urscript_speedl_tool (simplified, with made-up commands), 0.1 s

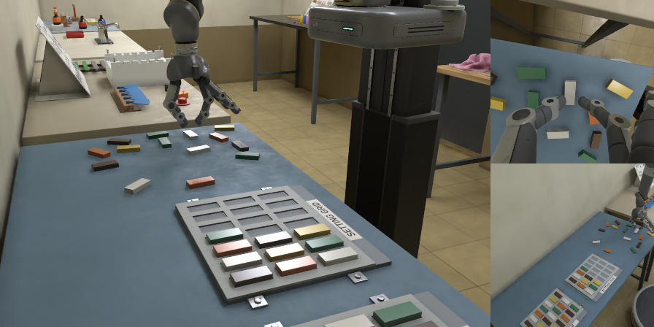R -150 366 1265, 2 100 1, 89 -2 46, 21, tips 0 -23 176, 30 125 157, 0 21 178, -30 124 157. Base. Camera 419, 0 37 93, 100 0 0

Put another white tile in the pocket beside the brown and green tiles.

speedl(in_tool([-0.003, -0.003, 0.032, 0.00, 0.00, 0.00]), a=5)
rq_move(222)
set_thumb([0.000, 0.026, -0.001])
set_index([0.000, 0.000, 0.000])
set_middle([0.000, -0.023, 0.000])
set_ring([0.000, 0.000, 0.000])
set_base([0.000, 0.000, 0.00])
